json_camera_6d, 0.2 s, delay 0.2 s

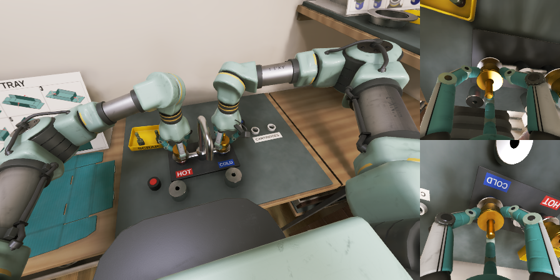R 49 2 601, -3 64 77, -100 3 -6, 37, tips 0 -26 145, 24 14 147, -22 14 146. L -107 32 574, 0 63 77, 60 -62 51, 38, tips 0 27 145, 24 -14 146, -24 -14 145. Base. Head -14 51. Camera 1446, 0 -63 -78
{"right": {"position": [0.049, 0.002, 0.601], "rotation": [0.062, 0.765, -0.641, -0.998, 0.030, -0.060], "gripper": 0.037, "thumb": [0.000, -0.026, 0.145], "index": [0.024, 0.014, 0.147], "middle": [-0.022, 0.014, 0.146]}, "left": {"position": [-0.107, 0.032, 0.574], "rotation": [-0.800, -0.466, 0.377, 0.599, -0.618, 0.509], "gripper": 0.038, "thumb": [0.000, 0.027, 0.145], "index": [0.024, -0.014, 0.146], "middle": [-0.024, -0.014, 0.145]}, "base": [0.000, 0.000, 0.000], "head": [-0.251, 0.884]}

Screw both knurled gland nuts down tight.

{"right": {"position": [0.049, 0.002, 0.600], "rotation": [-0.280, 0.723, -0.632, -0.960, -0.227, 0.165], "gripper": 0.023, "thumb": [0.000, 0.003, 0.130], "index": [-0.013, -0.007, 0.121], "middle": [0.014, -0.009, 0.120]}, "left": {"position": [-0.107, 0.032, 0.574], "rotation": [-0.550, -0.648, 0.526, 0.835, -0.423, 0.353], "gripper": 0.024, "thumb": [0.000, -0.002, 0.130], "index": [-0.012, 0.007, 0.121], "middle": [0.011, 0.006, 0.122]}, "base": [0.000, 0.000, 0.000], "head": [-0.249, 0.883]}
